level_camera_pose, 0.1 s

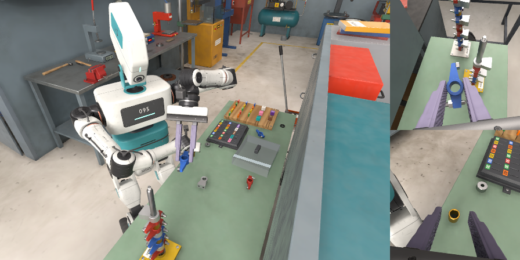R -20 844 1002, 12 72 68, 98 0 -18, 53. L -35 504 554, -8 81 -57, -99 0 13, 31. Base. Camera 917, 0 58 82, 100 0 0
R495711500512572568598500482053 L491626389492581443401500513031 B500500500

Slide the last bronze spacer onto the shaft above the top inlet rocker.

L482622379484581444404500528021
